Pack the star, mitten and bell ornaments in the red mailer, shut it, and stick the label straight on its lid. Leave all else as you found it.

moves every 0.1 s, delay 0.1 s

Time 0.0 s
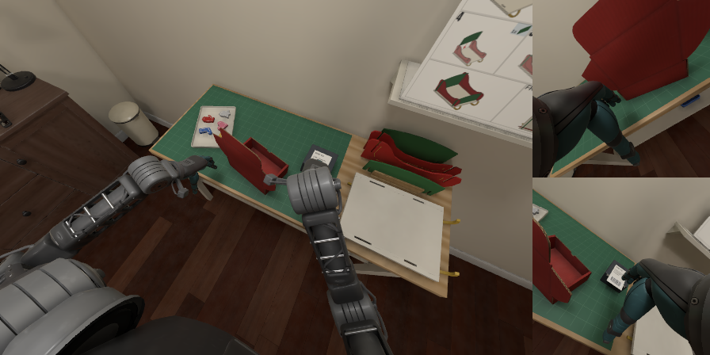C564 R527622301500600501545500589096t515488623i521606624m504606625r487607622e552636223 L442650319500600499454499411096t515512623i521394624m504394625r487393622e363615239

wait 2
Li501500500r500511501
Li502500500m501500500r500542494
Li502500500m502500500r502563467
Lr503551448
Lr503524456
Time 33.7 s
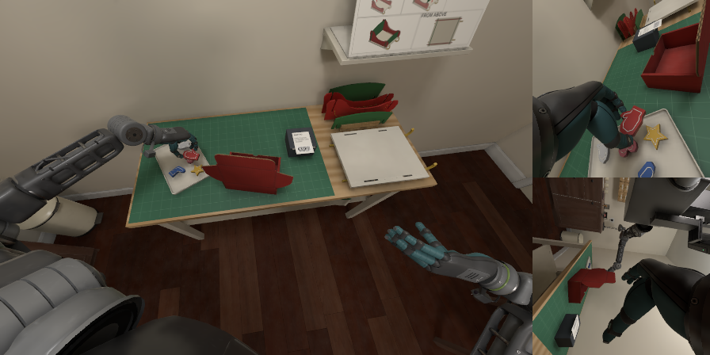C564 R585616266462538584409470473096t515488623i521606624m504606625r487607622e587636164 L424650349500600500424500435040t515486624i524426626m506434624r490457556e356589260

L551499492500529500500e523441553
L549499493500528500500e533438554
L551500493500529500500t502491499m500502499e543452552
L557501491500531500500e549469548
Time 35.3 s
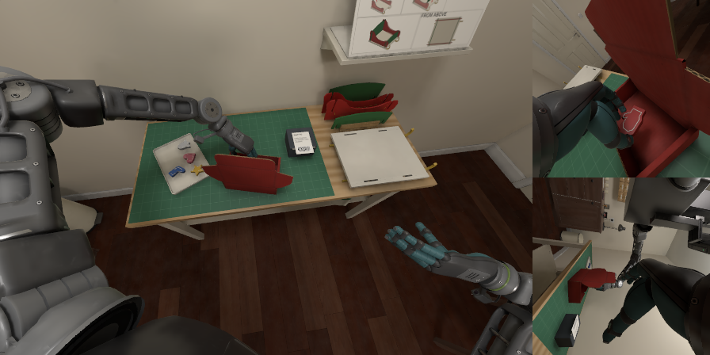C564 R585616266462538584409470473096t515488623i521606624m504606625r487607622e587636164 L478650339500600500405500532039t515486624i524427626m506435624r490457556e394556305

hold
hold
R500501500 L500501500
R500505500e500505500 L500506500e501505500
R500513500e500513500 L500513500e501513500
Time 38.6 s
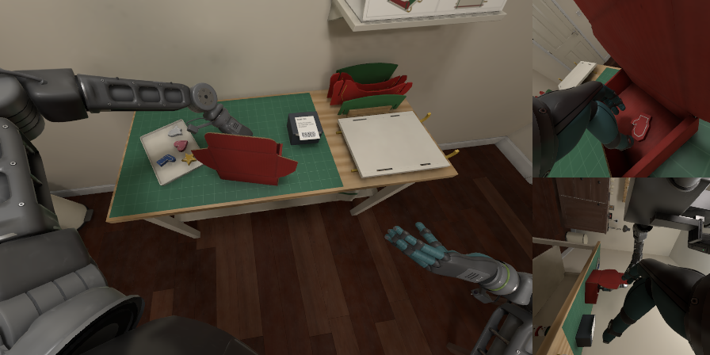C564 R585616266462538584409470472096t515488623i521606624m504606625r487607622e587636164 L477635339500600500405500532052t515487624i524420626m506420625r490460566e391551302

L454478504499488500500
L445491503499486500500
L444497504500485500500
L447499504500486500500
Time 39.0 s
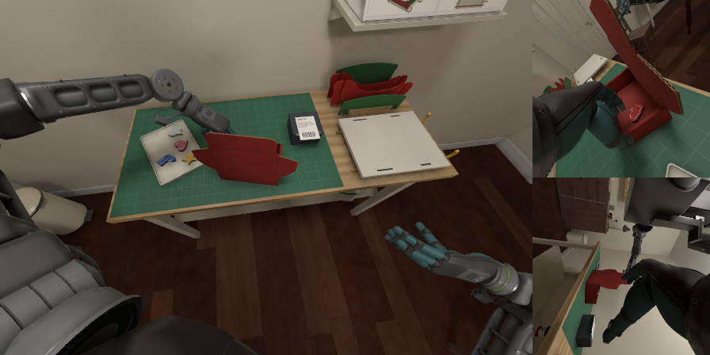C564 R585616266462538584409470472096t515488623i521606624m504606625r487607622e587636164 L457627341500600500401500514052t515487624i524420626m506420625r490460566e374553290

L449500503499487500500
L449500504499487501500
L449500504500486501500
L455500504500488501500
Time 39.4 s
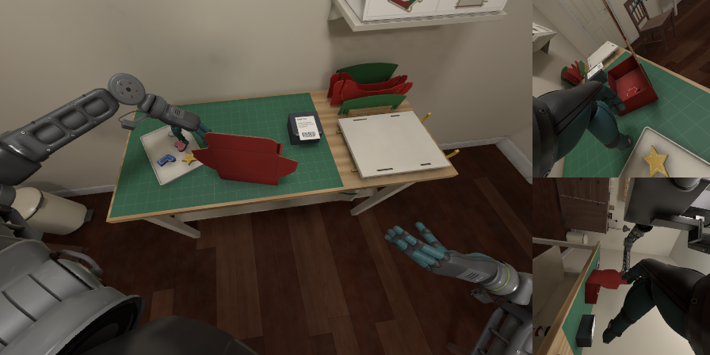C564 R585616266462538584409470473096t515488623i521606624m504606625r487607622e587636164 L435626343501600500400501494052t515487624i524420626m506420625r490460566e360577274

L464501503499491501500
L479500503500495501500
L492499501500498501500
hold
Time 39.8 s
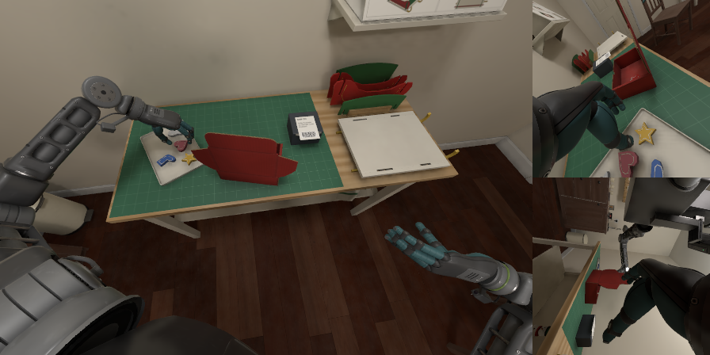C564 R585616266462538584409470473096t515488623i521606624m504606625r487607622e587636164 L423626344500600500401500483052t515487624i524420626m506420625r490460566e359593265

hold
L500513500500502500500
L500526500500503500500
L500536500500503500500
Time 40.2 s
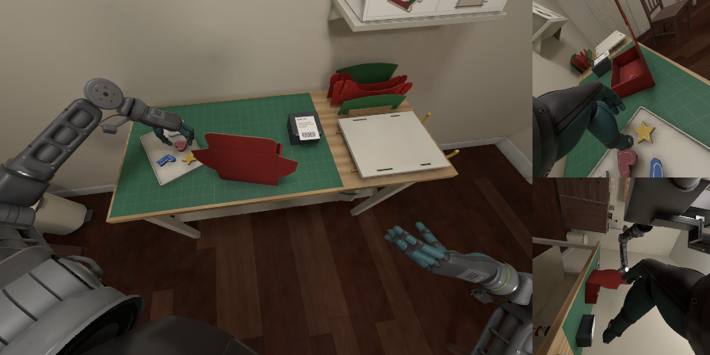C564 R585616266462538584409470473096t515488623i521606624m504606625r487607622e587636164 L423630344500600500401500485052t515487624i524420626m506420625r490460566e359593265

L500540500500503500500e501503500
L500535499e500501500
L500526500
L500519500501501500500
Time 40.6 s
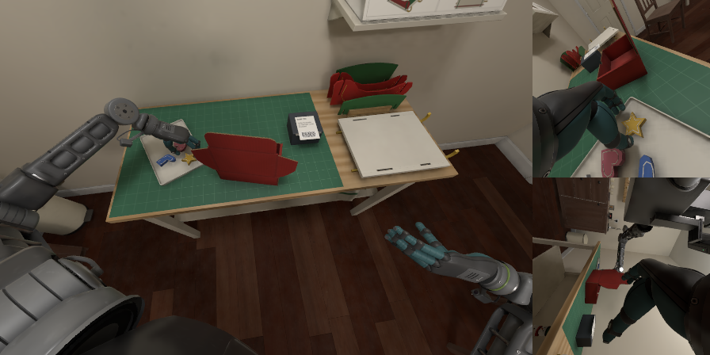C564 R585616266462538584409470473096t515488623i521606624m504606625r487607622e587636164 L423645344500600500401500488052t515487624i524420626m506420625r490460566e359594265

L500515500
L500509500500500500500
hold
hold
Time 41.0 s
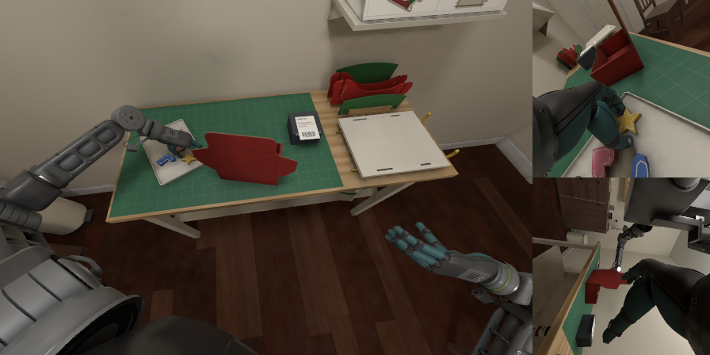C564 R585616266462538584409470473096t515488623i521606624m504606625r487607622e587636164 L423650344500600500401500488052t515487624i524420626m506420625r490460566e359595265

Lt500495500i499505500m500505500
hold
Lt500495500i500505500m500505500
Lt500496500i500506500m500505500
Lt500496500i500506500m500505500
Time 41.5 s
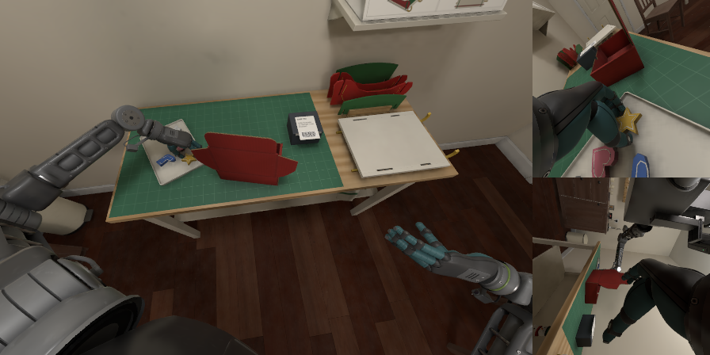C564 R585616266462538584409470473096t515488623i521606624m504606625r487607622e587636164 L423650344500600500401500488043t515483624i524424626m506425625r490460566e359595265

Lt500496500i500506500m500505500
Lt500496500i500506500m500505500
Lt500496500i500506500m500505500
Lt500501500i500507500m500505500
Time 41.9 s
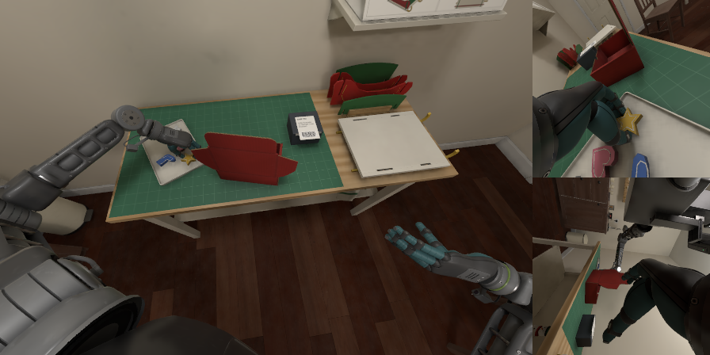C564 R585616266462538584409470473096t515488623i521606624m504606625r487607622e587636164 L423650344500600500401500488032t515478624i524431626m506431625r490460566e359595265

Lt500498499i500502499m500501499
Lt500492499i499503499m500502499r500500498
Lt501488498m500502499r500500497
Lt501491498
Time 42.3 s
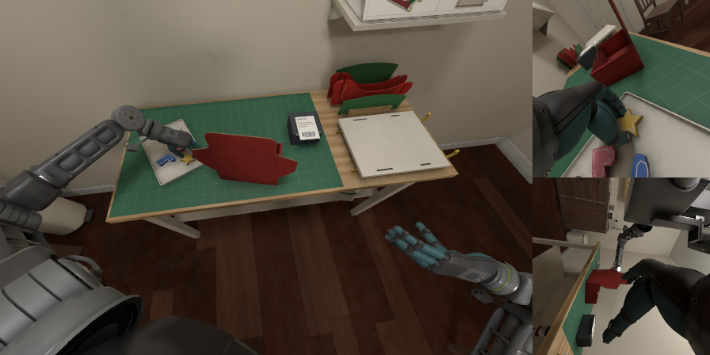C564 R585616266462538584409470473096t515488623i521606624m504606625r487607622e587636164 L423650344500600500401500488030t515479624i524434625m506433625r490460566e359595265

Lt501492499i500504499m500504499r500500497
Lm500505498r500500497
hold
Lt500492498r500499497
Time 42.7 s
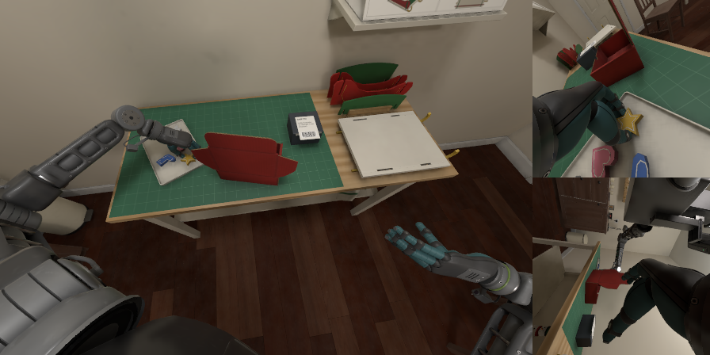C564 R585616266462538584409470473096t515488623i521606624m504606625r487607622e587636164 L423650344500600500401500488029t515477624i523434625m507432625r490460562e359595265

L500498500
L500486500t500491498r500499497
L501472500
L504457500500501500500r500499498
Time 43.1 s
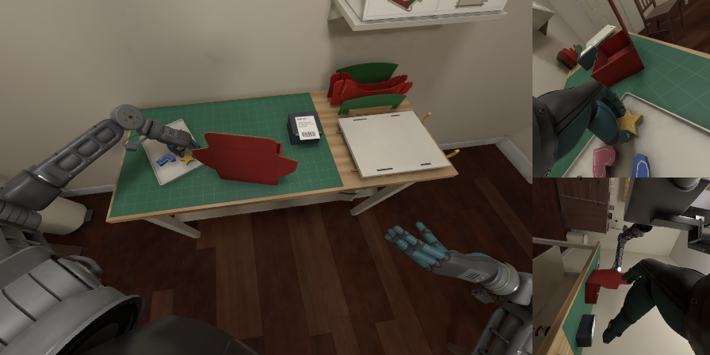C564 R585616266462538584409470473096t515488623i521606624m504606625r487607622e587636164 L423647344500600500401500488029t515477624i524434625m507433625r490459558e359594265

L510450500500502500500e499485508
L527458499500506500500e501472518
L544472496500510500500e505454529
L550486495500512500500e509434533
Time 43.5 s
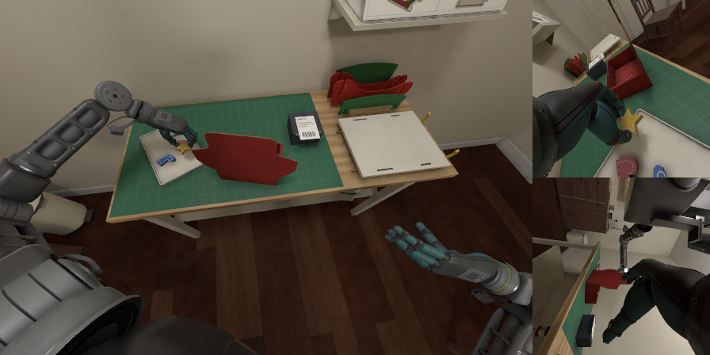C564 R585616266462538584409470473096t515488623i521606624m504606625r487607622e587636164 L429630343500600500400500493029t515477624i524434625m507433625r490458556e359588269

L549495496500512500500e518424534
L550500496500511500500e530431536
L556502495500512499500
L559501495500513499500
